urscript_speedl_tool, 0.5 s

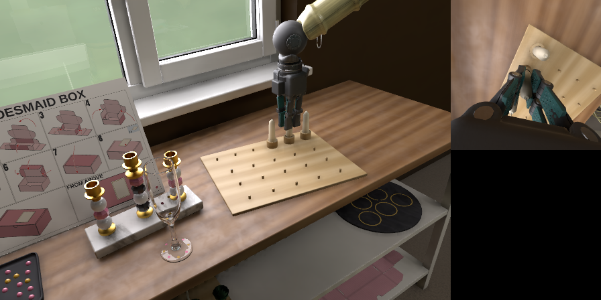R 147 449 896, 0 100 0, 50 0 -87, 14. Camera 1286, -4 51 86, 100 8 0

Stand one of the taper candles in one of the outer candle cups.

speedl(in_tool([-0.052, 0.008, -0.179, 0.00, 0.00, -0.31]), a=5)
rq_move(239)
